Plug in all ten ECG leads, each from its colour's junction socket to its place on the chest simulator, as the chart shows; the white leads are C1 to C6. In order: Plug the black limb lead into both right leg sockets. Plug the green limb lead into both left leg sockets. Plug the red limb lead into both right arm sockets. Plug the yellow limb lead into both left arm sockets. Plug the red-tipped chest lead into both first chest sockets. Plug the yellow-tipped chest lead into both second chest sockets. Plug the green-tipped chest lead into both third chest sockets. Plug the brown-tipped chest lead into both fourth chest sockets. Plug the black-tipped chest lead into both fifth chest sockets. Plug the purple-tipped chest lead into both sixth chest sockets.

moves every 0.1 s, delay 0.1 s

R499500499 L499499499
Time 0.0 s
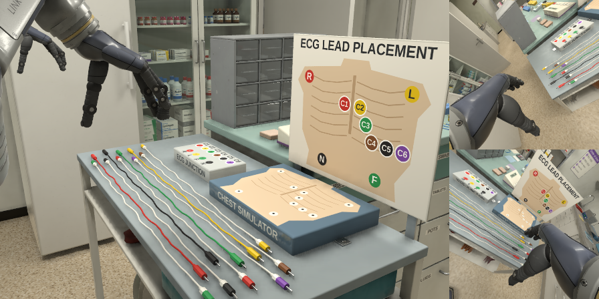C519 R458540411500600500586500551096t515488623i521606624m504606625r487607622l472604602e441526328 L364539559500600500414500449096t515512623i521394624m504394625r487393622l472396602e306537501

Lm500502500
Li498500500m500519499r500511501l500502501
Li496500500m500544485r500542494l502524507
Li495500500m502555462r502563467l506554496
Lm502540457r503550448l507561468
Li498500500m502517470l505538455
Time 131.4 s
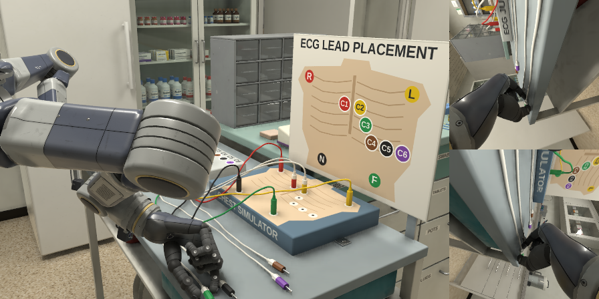C519 R490605386535557426592494539005t513532624i515562626m506544574r490541566l478539560e484538357 L405605531461557573414506449004t513467624i515439625m507456574r490460566l479461560e380537544

Rt502505500i501494500 L499501500t502497501i500505500
Lt502496500
Rt502505500i501494500 Lt502495500i501506500
Rt502502500 Lt502494500i501508500
Rt502506498i501492497m500500499r500500499l501501499 Lt502498500i501505499
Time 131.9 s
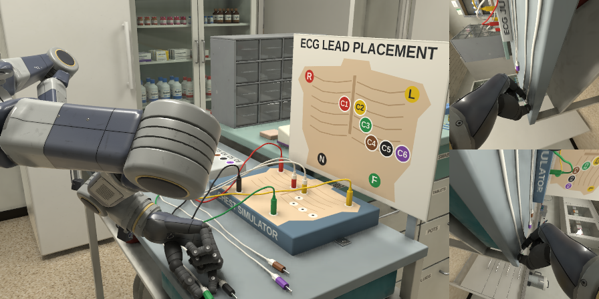C519 R490605386535557426592494539002t514535625i516559626m506544574r490541566l478539560e484538357 L405605531461557573414506449002t513465624i515440626m507456574r490460566l479461560e380537544

Rt502510496i502489495m500500497r500500497l501500497 Lt502494498i501509497m500500499r500500499l500500499
Rt502511496l501500497 Lt502490496i502513495m500500497r500500497l500500497
Rt502512497i502489497m500500497r500500497l501500497
Rt502511497m500500497r500500497l501500497 Lt502489496i502514495m500500497r500500497l501500497
Rm500500497 Lt502489497m500500497r500500497l501499498
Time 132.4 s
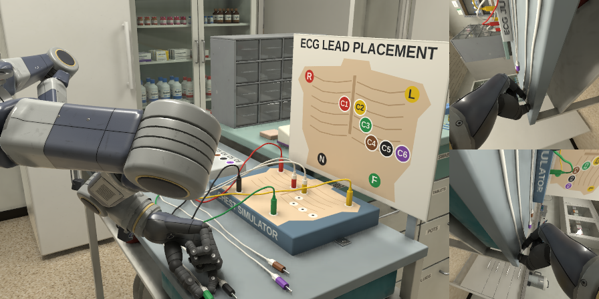C519 R491605386535557426592494539000t514535624i516557625m506544571r490541562l479539557e484538357 L405605531461557573414506449000t514463624i516442626m507456572r490460563l479461557e380537544

Rm500500497r500500497l500500498
Lm500500497r500500497l500500498
Rm500500497r500501497l500501498
R499497500 L499498499m500500497r500499497l500500498
R498489502501500501500m500500497l500501498 L500490498498500500500
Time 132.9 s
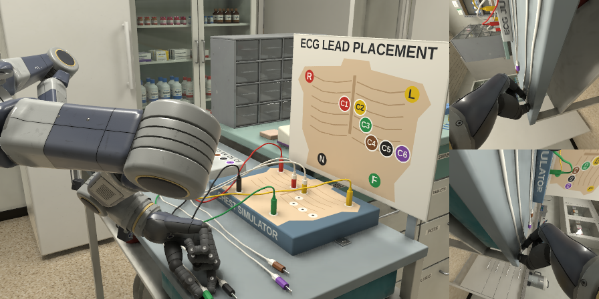C519 R490605386535557426592494539000t514535624i516557626m506544566r490541558l479540553e484538357 L405605531461557573414506449000t514463624i516442626m507456567r490460559l479460554e380537544

R498478506504499503500t502508498i501492497m500500497r500501499l500501499 L504478496495500498500t502491497i502512496m500500497r500499498l500499498
R500469511509498506500t501506499i500495498m500501499e491472481 L509469493490501496500t501493498i501508497r500499499
R501464516513498508500m500500501r500501501l500500501e488456479 L514465491486502495500t501494498i501507498m500500499r500499500l500499500
R502463521514497509500t501506498m500500503r500500502l500500502e484465477 L519465490484503494500m500500502r500499502l500500501
R504465524514497509500r500500502e484489472 L523466490484503493500l501500502
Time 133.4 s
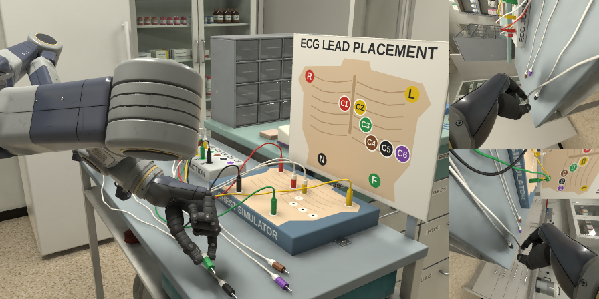C519 R491590393531571436591498541001t514535625i516557626m506544565r490542557l478541552e481525350 L410591528466571562413502450000t514464625i516442626m507456564r490458557l478459552e371527546

R506467524514497509500t501507498i501493498e485502474 L524467491484503493500t501492498i501508498e471496500
R509468525515497509500t501508498i502492498e488501481 L526468492484503494500t501491498i501509497
R512470527515497509500t501509497i502491497m500500499r500500499l501500499 L528470494484503493500t502490498i502510497m500500499r500500499l500500499
R516473528515497509500t500508498i501492497 L531473497484502493500t502489497i502511497m500500498
R520477528515497509500t500506498i500493497 L534477500484502493500t502488496i502512496m500499498r499499498l500499498
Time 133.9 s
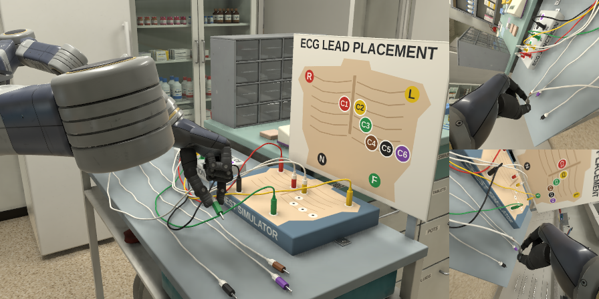C519 R495574408519590460588502547000t514535624i517557626m507544566r490542559l479541553e474523339 L426575523479590538411498455000t514464625i516443626m507456566r490458559l479459553e356523546

R523482528515497509500t501508498i501492498 L536481503484503493500m500499498r499499498
R526487528515497509500t501509497m500500499e506515506 L537486506484503493500
R528492527515497509500t501510497i501491497r499501499l500501499e507515507 L538490509485503493500i502511496m500500499r500500499l500500499e511524501
R530495526515497509500t501511497i501489496m500501498e507517509 L538494511485503493500i502512496e513524501
R531498526514497509500r500501498e508519512 L538497512484502493500
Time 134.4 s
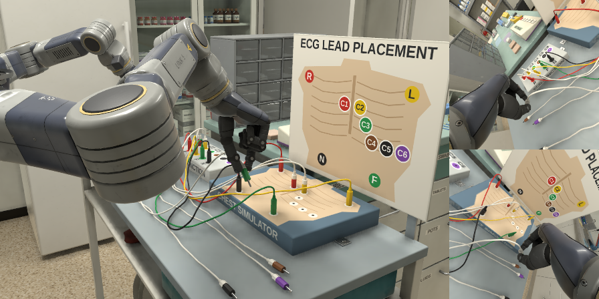C519 R509566425503599487585504552000t514535624i516557626m507544565r490542558l479541552e476530340 L447567525492599510408496461000t514464625i516443626m507455563r490457557l478458551e359532547

R531499525514497509500i502489496l500500499 L538498513484502493500m500500499
R531499525515497509500m500500499 L538499514484503493500
R532500526515497508500 L538500514485503493500
R532500526515497508500e509516523 L538500514485502493500e524514496
R531500525515498509500e509513525 L538500514484502493500e527512494
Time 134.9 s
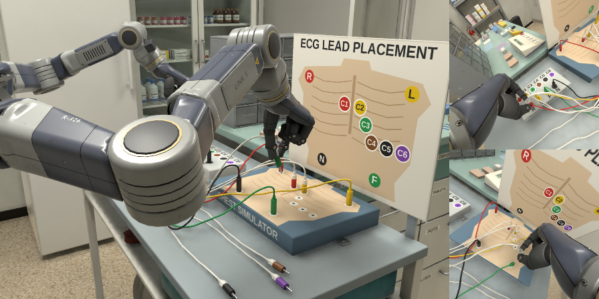C519 R527566441485598514581504559001t514535625i516556626m507545563r490543556l478541551e481541349 L470566531504598479406496467000t514464625i516443626m507455563r490457556l478458551e369543546

R530503524515498509500e509515528 L537502513484503493500e528513492
R528510524515497509500e507518530 L535510512484503493500
R522521519514497508500 L527521509485502494500
R511532509513498507500 L513532504486502494500
R502535501510499506500 L502535500490501495500t501490497i501510497
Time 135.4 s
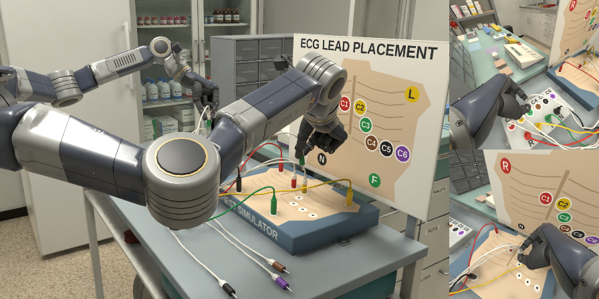C519 R541572454467586538577501564001t514535625i516556626m507545563r490543556l478541551e485550364 L489573537512586450404498473000t514464625i516443626m507455563r490457556l478458551e383551542

R497528498t502510497i501491497 L497528499495500497500i501509497
R496518498501500500500t502509497i501492497 L496518498t501491497m500500501
R497508499t502506499i501496499m500499501r499500501l500500501 Lt501493498i501507498m500501502r500500501l501500501
Rt501506498m500499502r500499502l501499502 Lm500501503r500501502l501501502
Rm500499503r500499503 L499499500m500501503r500501503
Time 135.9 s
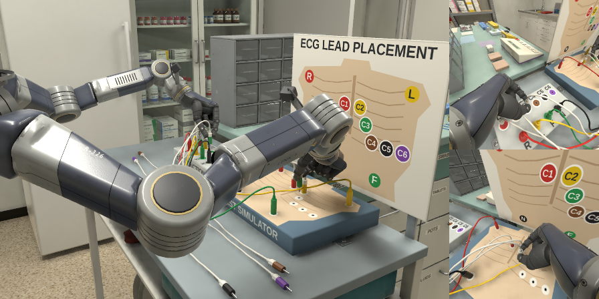C519 R540584454463582544576500565001t514535625i516557626m507545564r490543557l478541552e482560364 L488584536515581444404500473000t514464625i516443626m507456564r490457557l478458552e382562539

Ri501494498m500500503l501499502 Ll500501502
hold
hold
hold
R499503496502500500500 L500503499499500499500
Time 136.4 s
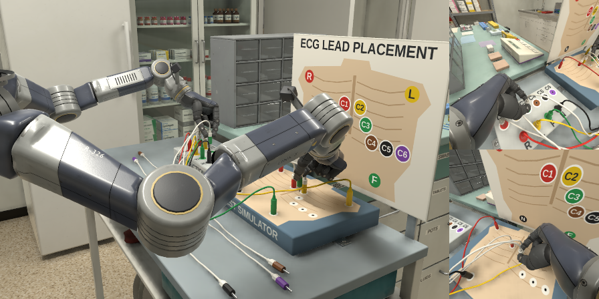C519 R540583454463582543576500565001t514535624i516557626m507544567r490542559l479540554e482560365 L488584536515582444404500473000t514464625i516442626m507456566r490458559l478460554e382562539

R498506493504500501500 L500505499497500498500m500500501r500500501
R498506494 L500505499
R499504497 L500505499
R499504499 L499505499
R499504500e501499501 L499504500
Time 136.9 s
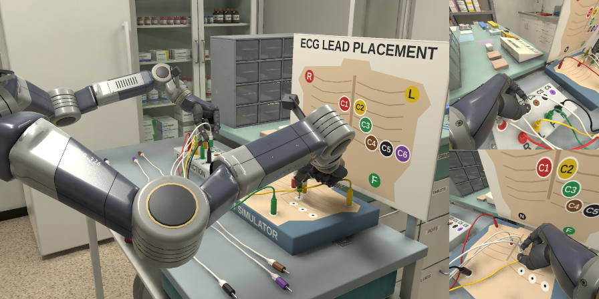C519 R540586452462580546576499565001t514535624i516557626m507544567r490542559l479540554e481563363 L489586536517580442404501473000t514464625i516442626m507456567r490458560l478460554e382564538

R499503500e501498501 L499502500e501497501
R499501499 L499501500
hold
L499501499
Lt501493498i501508497
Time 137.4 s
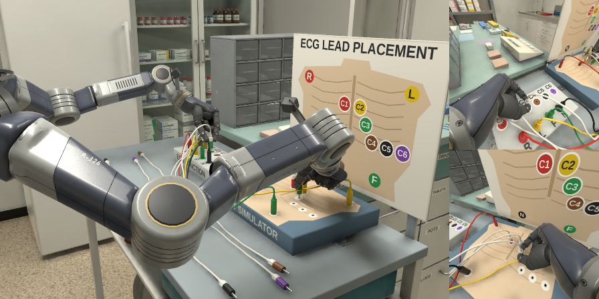C519 R540587452462580546576499565001t514535624i516557626m507544567r490542559l479540554e481563363 L489587536517580442404501473000t514464625i516442626m507456567r490458560l478460554e382564538

Lt502492498i502509497r500500499
Lt502491498i502510497m500500499l501500499
Lt502489497i502511497m500499498r500499498l500499499
Rt501507498i500492497r500500501l500500501 Lt501488496i501512496m500500497r500499498l500499498
R499500500t501508498i501491497m500500499r500500499l500501500 Lt501483495i502517494m500499498r500499498
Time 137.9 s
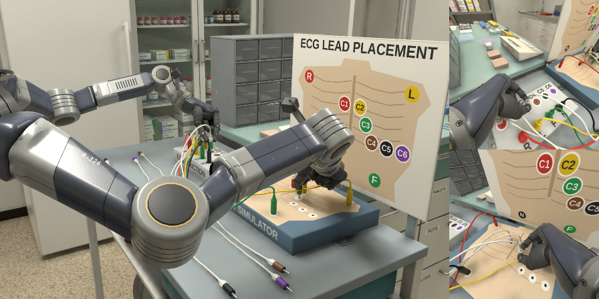C519 R540587452462580546576499565001t514535624i516557626m507544567r490542559l479540554e481563363 L489587536517580442404501473000t515465625i516443626m507456566r490458559l478459553e382564538

Ri501491497m500500498l500501499 Lt502481493i503519492m500500498r500499498
R499502500r500501498l500501498 L499502500t502480493i503520492l500500499
R499503500m500500498 L499503500
R499504500t501510497i501490497r500501498 L499504499m500500499r500500499
R499504500t501512496i502489496m500500498l500500499 L499505499
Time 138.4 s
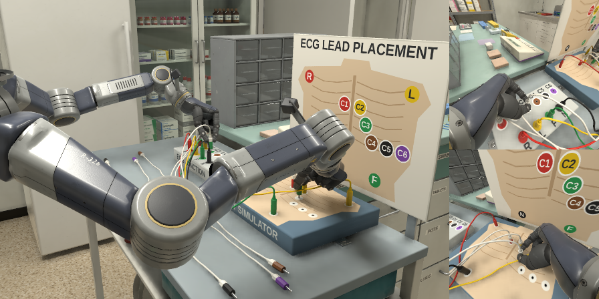C519 R540588452462580546576498565001t515535624i516557625m507545565r490543558l478541552e481564363 L489588536517580442404501473000t514464625i516444626m507455564r490457557l478459551e382564538

R499505500t501513496i502487496 L499505499
R499505500t501515495i502485494 L500505500
Rt502516495i503484494
Rt502518494i503482493r499500499 L499503499
Rl500501499
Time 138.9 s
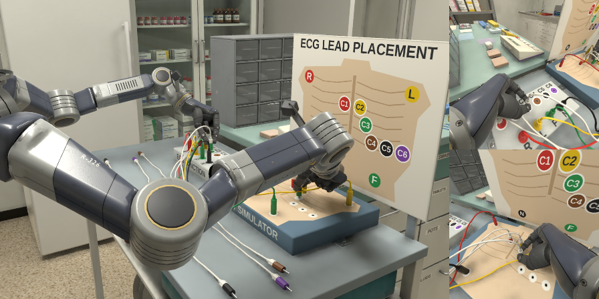C519 R540589452462580547576498565000t515535624i516556626m507545563r490543557l478541552e480564363 L489589536517580442404501473000t515464625i516444626m507455563r490457556l478459551e382565538

hold
hold
R499500500t502516495i503484494r500500501l501499501 L499501499t502482494i503517493m499500501
R499498500t501509497i502493497m500500502r501498503l500500502 L499498499t501490496i501509496m500502503r500502504l500500502
R498495501499500500500t500500499i500502499m500499508r500498505l501497505 L499495499501500501500t501500499i500499499m500500506r500504506l501502507
R498492501499501499500t500497500i499505500m499499510r500498508l501498504 L499492498502500501500t500503500i499496500m500501506r500502505l501501505
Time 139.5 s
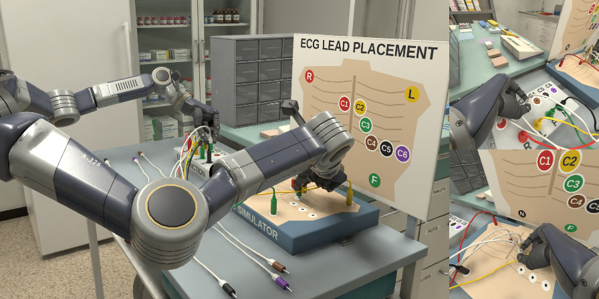C519 R540589452462580546576499565001t515535624i517557626m507544564r490542558l478542552e481564363 L489589536516580442404500473000t514465625i516443626m507456565r490458558l478459552e382565538

R497489501499501499500i499504500 L499489498502499500500t501503500i500496500r500500503
R497489500498501499500i499503500m500499503r500500504l500500502 L498489498502499500500t501503500i500496500m500500502r500500502l500500502
R498493500m500500502r500500502 L499494498502500501500t501501500i500499500m500500502r500500502
Rl500500502 Lm500500502r500500502
Ri500499500 L500500500500500500500t500499500m500500502r500500502l500500501
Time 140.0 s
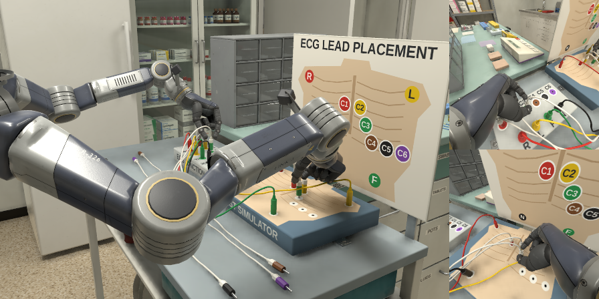C519 R540584453464582545577499563005t515532624i515561625m506543574r490540565l478540557e481562362 L489585536515582445404500473005t515468624i516438626m507457571r490460564l478460558e382562539

Ri500499500l501500502 Lm500500502r500500502
Lm500500502
L498499499l501501501
hold
hold
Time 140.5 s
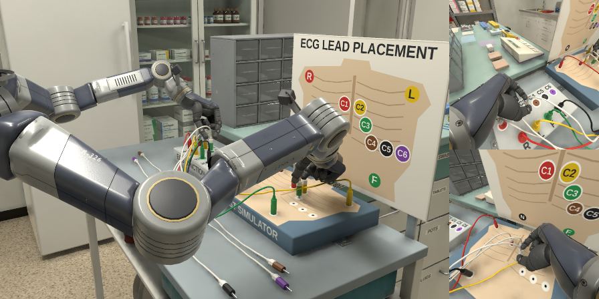C519 R540585453464582545577499564005t515532624i515561625m506543574r490540566l479540559e481562363 L489585536516582445404500473004t515467624i516439626m507457574r490460566l479461560e382562539

R499500501t500504500i500496500 L500499499t499496500i500505500
R498499502t500505500 Lt500496499i501505499
Rt500505500i501496500 Lt501490497i502511496m500500498r500499498l500499498
Rt500505498i501495498m500500499 L499499499t500498499i500503499m499500500r499500500l500499500
R499500500t500501500i500499500m500501500 L499500499t501493498i501507498m500500499r500500499l500500499
R499501500t500505498i500495498m500500499 L499501499t501486495i502514495m500500497r500500497l500500497
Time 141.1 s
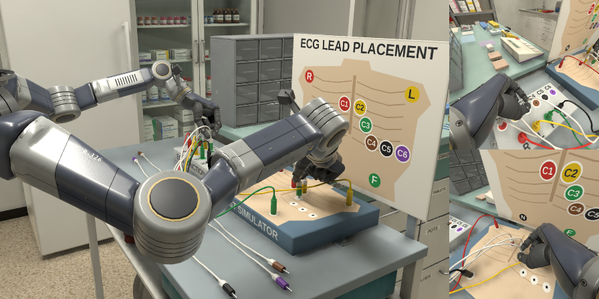C519 R540585454464582545577500564000t515537624i516556625m506543574r490540566l479540559e481562363 L489585536515582445404500473000t515462623i517445624m506457573r490460565l479460559e382562539

R499503499t501511497i502490497m500500497r500500497l500500498 L499503500t502482493i503518492l501500497
R499506498t502516494i503485494 L499505500i503517493m500500497r500500497
R500508498t502517494i503484494m500500497r500500497l501500497 L499508500m500500497r500500497l501499498
R500511498i502484493m500500497r500500497 L499510500i497516493m500500497l500500498
R500512498t500515494m500500497l501501498 L499512500m500500497r500500497l500500498
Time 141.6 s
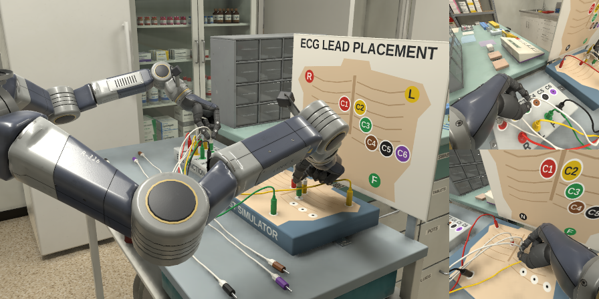C519 R539586453464582545577499563000t516540624i518555625m506544571r490540563l479540557e481563363 L489586536516582445404501472000t518461623i523447625m506457569r490460561l479460556e382563538

R501514499t500514495i501485494m500500497r500500497l500500498 L499515500t499484494m500500497r500499497l500500498
R501515500t500513495i502487495m500500497l500500498 L500516500i495515493m500500497l500499498
R500513500499500501500m500500497r500501497l500500498 L500516499
R500513500t499513495i502488495m500500497l500501498 L500516499t499487496m500499498r499499498l500499498
Rt499512496m500500497r500501498l500501498 Lt499488496
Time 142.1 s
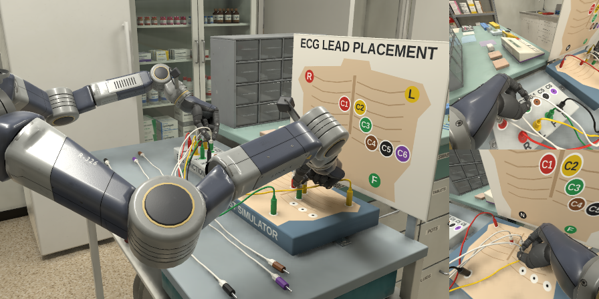C519 R540587453464581546577498563000t517539624i516554625m506544566r490540559l479540554e481564364 L489587536517581445404502472000t518459622i520445626m506456564r490459558l479459552e382564538

Rr500501498 Lr500499499l500499499
Rt499515495i502486495m500501498l500501499 Lm500499499r500498499
Rt499517494i503485494r500501499l500501499 Lt499488496i501516494
R499508499t499515494i502486494m500501500 L499512499t499489496i501514494m500500501r500499500
R499501499t498507497i501494497m500500503r500500503l501499502e501496497 L499504499t498496499i499508497m500501504r500501502l501501503
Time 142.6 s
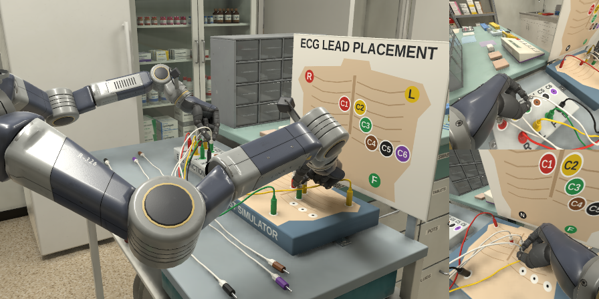C519 R540588453464581546577498563000t518539624i517554625m506545563r490542556l478542551e481564364 L489587536518581445404502472000t518460623i519445626m506455563r490457556l478458551e382564538

R500496499t497497500i499503500m500499508r500499508l501498507e502493497 L499499499t497504501i497499499m500501508r500501505l501503505
Rt498494500i499507501m500499506l500498505 L499497498t497507501i497494500m500499507r500502506l501502507
Rt498494500i499508501 L498497497t498507501i498493500m500500506r500501504
Ri499505501m500500502r500500502l500500502 L498496497t499506501m500500502l500500504
R498498499t499499500m500500502r500500502 L498496498t500503500i499498500m500500502r500500502l500500502
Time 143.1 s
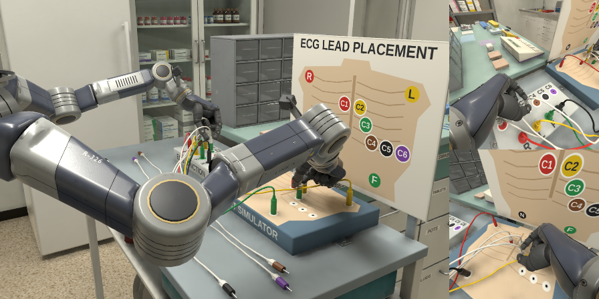C519 R540587453464582545577500563005t515533624i516561625m506544570r490541564l478540557e481562363 L489586536515582445404500473004t515467624i516439625m506455572r490459562l479461558e382563538

Rm500500502 Lt500501500m500500501
Ri500499500m500500502l500500501 L499499500t500499500i500501500r500500502
Rm500500502 Lm500501501r500500502
hold
Rm500500501 L499499499r500501501
Rl501499501 Lr500501501
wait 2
Lt500495500i500504500
hold
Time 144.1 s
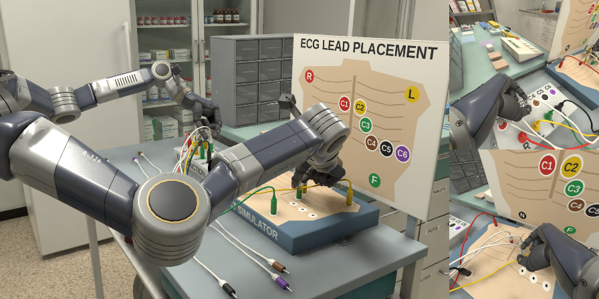C519 R540587453464582545577500563005t515532624i515561626m507544574r490541566l479539560e481562362 L489585536516582445404500473005t515468625i515439625m507456574r490460566l479461560e382563538

L498500500t500495500i500504500
Lt501495499i501504499
L499499500t500499500i500501500
Lt500496499i500504499r500500499
Lt501491497i501509497m500500497r500500497l500500497
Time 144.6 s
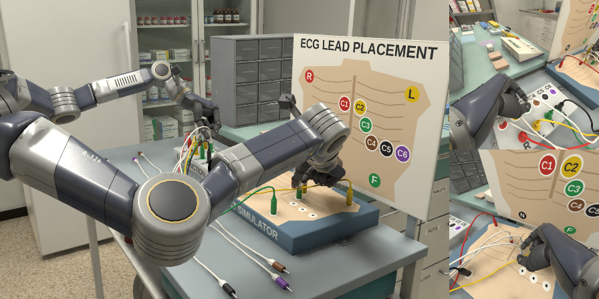C519 R540587453464582545577500563005t515532624i515561626m507544574r490541566l479539560e481562362 L489585536516582445404500473000t515462624i516444625m507456574r490460566l479461560e382563538

Lt501488496i502511496l501500497
Lt501490497i502509497m500500497r500500497
L499500499t500492498i501507498m500500497r500500497l501499498
Lt501493498i501506498m500500497r500500497l500500498
L499501500t500494498m500500497r500500497l500500498
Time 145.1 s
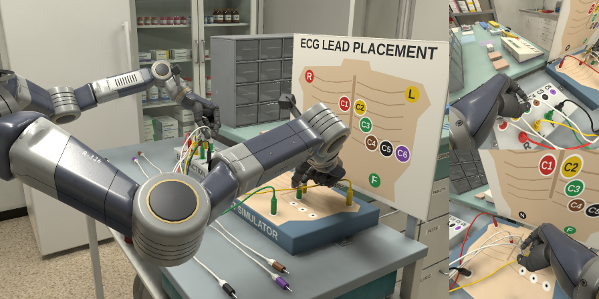C519 R540587453464582545577500563005t515532624i515561626m507544574r490541566l479539560e481562362 L489585536516582445404500473000t515461624i517445625m507456570r490460562l479460556e382563538

L499502500t500496499i500504499m500500497r500499498l500500498
L499504500t500497499i500503499l500499499e500499500
L499507500m500500501r499499501
L498510501t500498499i501502499m500500502l500500502
L498511500m500500503r500500503
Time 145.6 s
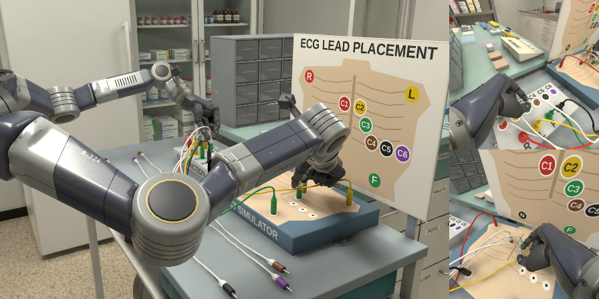C519 R540587453464582545577500563005t515532624i515561626m507544574r490541566l479539560e481562362 L489586536516582445404500473000t516461625i516444625m507456567r490459560l479459554e382563539

L498512500t499497499l500501502
L499513500t498493498i500506498
L499514500t498492498i500508498m500500499r500500499l501500499
L499511499
hold
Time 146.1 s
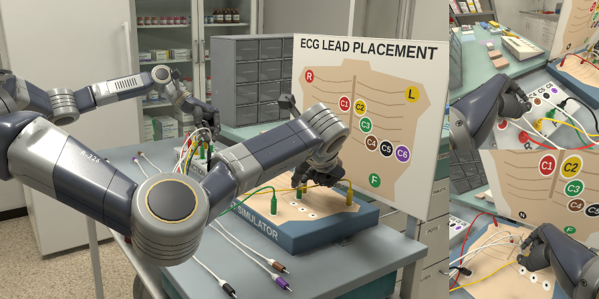C519 R540587453464582545577500563005t515532624i515561626m507544574r490541566l479539560e481562363 L489588536517582445404501472000t518462625i516445625m507456569r490459562l479460556e381564538

Lr500499499
Lm500500499r500499499l500500499
Lt498493497i501505498m500500498r500499498l500499498
R500499501 L498508499t498493498l500499499
R500497501 L498501499t498498499i500501500m500500502r500501502l500500502
R501492498 L497492501t497503500i499496500m500502504r500502504l501502503
R503484492 L495483506t498505500i499494500m500502505r500503504l500502504
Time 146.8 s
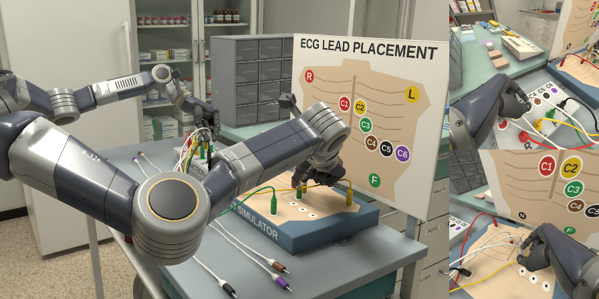C519 R540586453463582545577500563005t515532624i515561626m507544574r490541566l479539560e481562363 L489587536516582445404500473000t517462624i516444625m507456568r491459561l479460555e382564538

R504477487497500497500 L492476511504499501500t499506500r500501503
R502473485491501493500 L489472511511498504500t500504500m499500502l500500502e497473510
R498473483487501490500 L485471508515498506500t500501500
R493476481486500488500 L481474505516498507500m500499501r500499501l500500501
R488481479486500488500e498479482 L477480503517497507500m500499501l500500501
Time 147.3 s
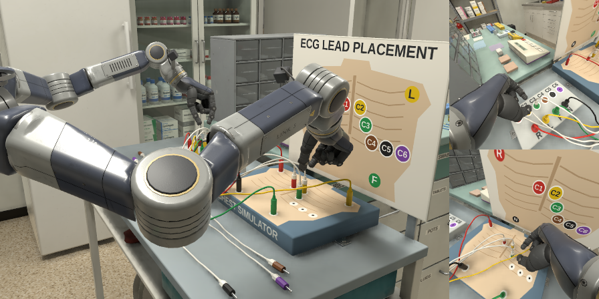C519 R542574445474591533578500563005t515532624i515561626m507544574r490541566l479539560e483553359 L483574542511591460405498470004t515468624i516439625m506458573r491461565l479461559e379553542

R485487477487501489500e496481480 L472486502517498506500m500499501r499499501
R485492475487501489500e493483478 L469491503517498506500
R484496474486500489500 L469495503517497507500
R484498473486500489500 L469497503516497507500
R485499473486500488500 L469499503516498507500e480483503
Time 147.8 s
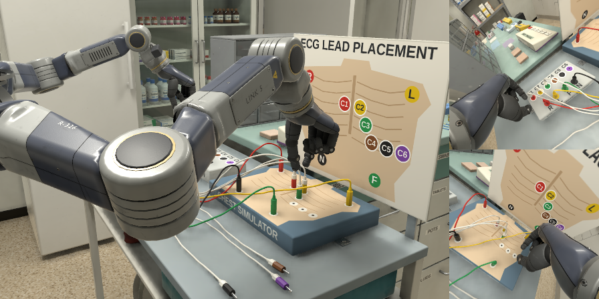C519 R535569431496600508578498562005t515532624i515561626m507544574r490541566l479539560e480543347 L467569545500600492407498464005t515467624i516438625m506457574r490460566l478461560e369543546

R485500473486500489500 L469500503517498507500
R484499474486501489500 L468499503517498507500
R484500474486501489500e490483483 L468499503516498507500
R484502474486500489500 L469502503516497507500
R485505474486500489500 L470505503517497507500
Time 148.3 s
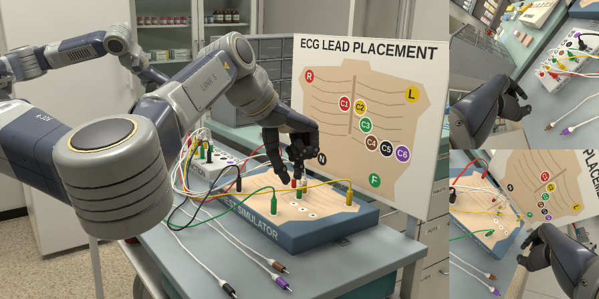C519 R527569415518597481579497562005t515532624i515561626m507544574r490541566l479539560e473537336 L449569549487596524409498459005t515467624i516438625m506457574r490460566l478461560e358534547

R486510475486501489500 L471509502517498507500
R488517479486501489500 L475516502516498507500
R490524485486501489500 L481524501516497507500
R493529493486501488500 L488530500517497507500
R496532499486501488500e514505516 L496532498517497506500e527504502
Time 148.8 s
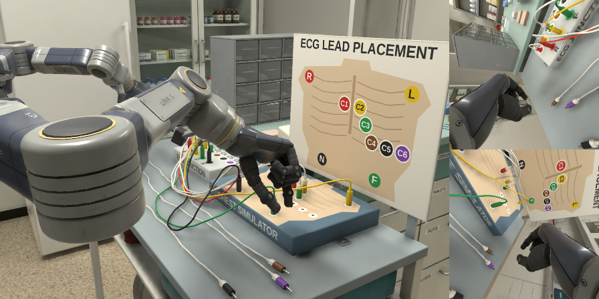C519 R522577403538582457579496561005t515532624i515561626m507544574r490541566l479539560e469535331 L436577551474582552411501454005t515467624i516438625m506457574r490460566l478461560e354531546

R498533502486500489500 L501534497517497506500
R498533504486500489500 L503534497517497507500
R498531504488501490500 L503532497514498506500
R499526503492500493500e512512522 L502527497510499504500
R499518502496500496500 L501519498505500502500
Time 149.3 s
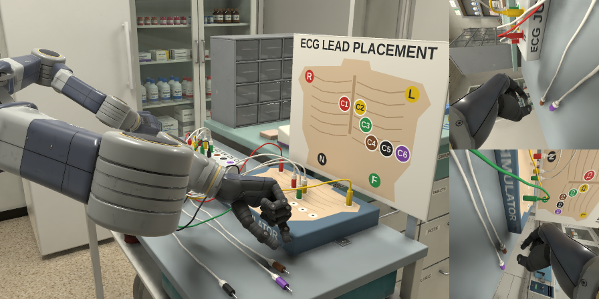C519 R522595404551560439579495562005t515532624i515561626m507544574r490541566l479539560e477541342 L436595550463560571413505451005t515467624i516438625m506457574r490460566l478461560e372537546

R498508501 L500508499502500501500
hold
L499500499
hold
hold
hold
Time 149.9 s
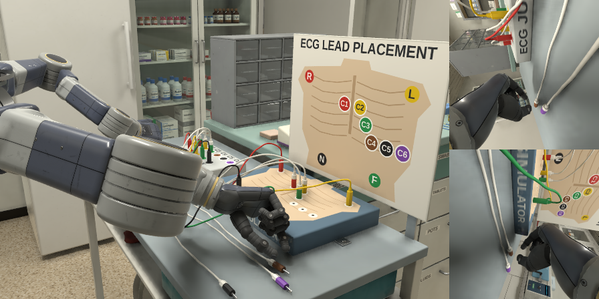C519 R522598404553558438579495562005t515532624i515561626m507544574r490541566l479539560e479543346 L437598550462557573413505451005t515467624i516438625m506457574r490460566l478461560e376540545

R496504500 L498505501e501499500
R493509501499501500500 L497510501500499499500
R494512502 L498511501
R496511502500501499500 L498511501
R497510500 L499509500
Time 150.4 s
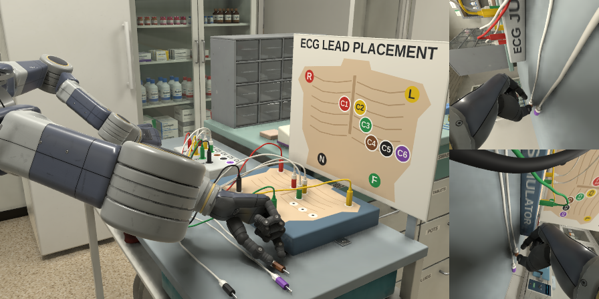C519 R520602405552557437579495561005t515532624i515561626m507544574r490541566l479539560e480546348 L436603551462557573414506450005t515467624i516438625m506457574r490460566l478461560e376542545

R498507500 L499507499
L499504499
R499501500
Rt502500501 L499501500499499500500
Lt503501500i500501500
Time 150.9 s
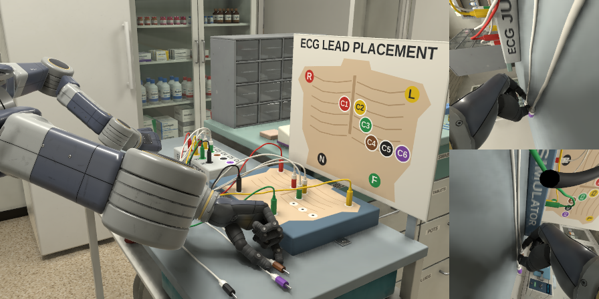C519 R519605405552557436579495560005t513533624i515561626m507544574r490541566l479539560e480548349 L436605551461557573414506450004t513467624i515438625m506457574r490460566l478461560e377544545

hold
Rt502504500i500495500 Lt503497500i501503500
Rt502506500i501495500 Lt502496500i500505500
Ri501494500
Rt502503499i501496499 Lt502496500i501506500
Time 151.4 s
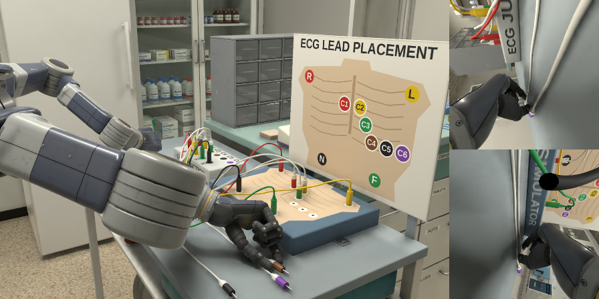C519 R519605405552557436579495560002t513535625i516559626m507544574r490541566l479539560e480549349 L436605551461557572414505449002t513465624i515440626m506457574r490460566l478461560e377544544

Rt502508497i501490497m500500499r500500499l500501499 Lt502499500i501504499
Rt502513496i502486495m500500497r500500497l500500497 Lt502495498i501508497m500500499r500500499l501500499
Lt502490497i502511496m500500497r500500497l501500497
Rm500500497r500500497l501500497 L498501500i502511496
Rm500500497r500500497l501501497 Lm500500497r500500497l501500497
